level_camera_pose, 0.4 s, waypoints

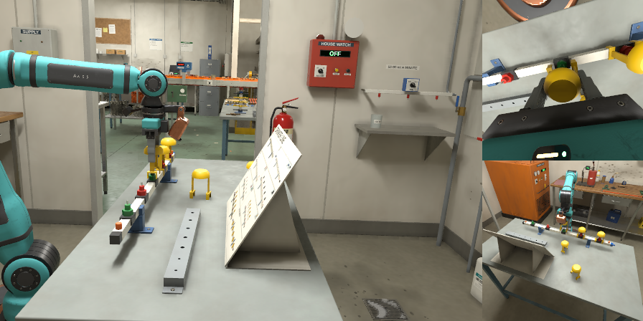R -258 294 1211, 0 100 0, -1 0 100, 58. Camera 446, 1 24 97, 100 -4 0
R436573553500600500499500600058

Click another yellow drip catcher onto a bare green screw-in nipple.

R435574552500600500499500600048
